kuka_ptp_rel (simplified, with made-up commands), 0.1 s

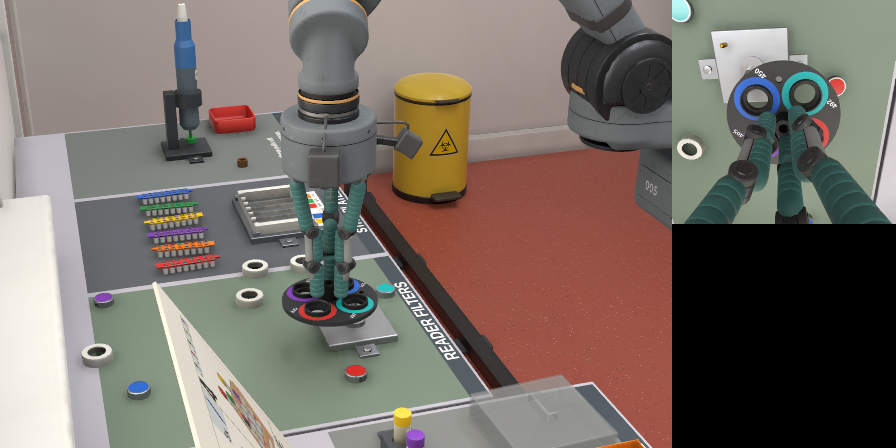R joints 11 -10 27 115 -11 45 -53, 549 -37 88, 0 0 -100, -64 77 0, 15. Torso joints 666. Camera 824 927 643, -25 -86 -43, -96 28 0

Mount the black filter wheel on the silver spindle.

PTP_REL {A1 1.95, A2 -1.78, A3 -1.11, A4 1.92, A5 0.19, A6 -1.12, A7 -9.30}
GRIP(12.5)
